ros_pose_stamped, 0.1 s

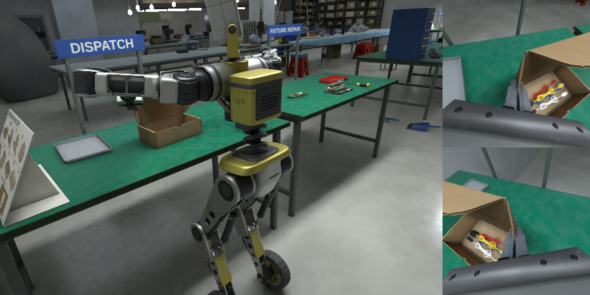R 550 -148 188, 62 47 -63, 60 -80 0, 2. L 550 163 187, 62 -47 -63, -60 -80 -1, 2. Base. Camera -732 777 552, 68 -61 -40, -68 -73 -4
right_pose: {position: {x: 0.5504, y: -0.1475, z: 0.1881}, orientation: {x: -0.857, y: -0.288, z: -0.405, w: 0.136}}
right_gripper: {position: 0.0020}
left_pose: {position: {x: 0.5496, y: 0.1630, z: 0.1874}, orientation: {x: 0.856, y: -0.289, z: 0.406, w: 0.134}}
left_gripper: {position: 0.0020}
base: {forward: 0.0000, left: 0.0000, turn_left: 0.000}

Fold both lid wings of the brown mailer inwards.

right_pose: {position: {x: 0.5459, y: -0.1408, z: 0.1851}, orientation: {x: -0.880, y: -0.209, z: -0.416, w: 0.098}}
right_gripper: {position: 0.0001}
left_pose: {position: {x: 0.5450, y: 0.1564, z: 0.1854}, orientation: {x: 0.879, y: -0.210, z: 0.417, w: 0.097}}
left_gripper: {position: 0.0000}
